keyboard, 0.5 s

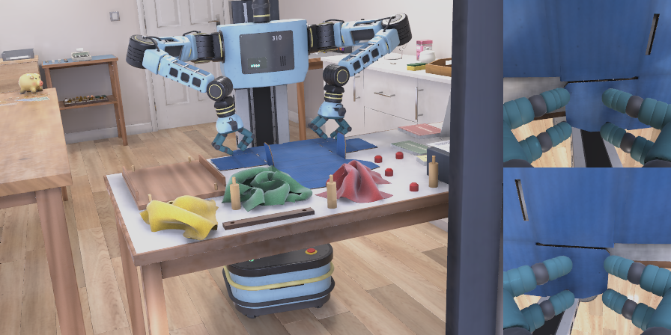R -83 493 1850, 16 99 4, -95 17 -27, 25, tips 19 -20 109, 19 22 109, -19 22 110, -19 -20 109. L 222 493 1935, -16 99 -4, -95 -17 -28, 26, tips 19 20 109, 19 -22 110, -19 -22 110, -19 20 109. Base. Camera 491, -2 28 96, 100 7 0

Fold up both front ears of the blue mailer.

R> d19 r43 w6 i1 l3 x14 index 0 -2 -1 middle 0 -2 -1 L> a19 r42 s5 k1 j4 x14 index 0 2 0 middle 0 2 0
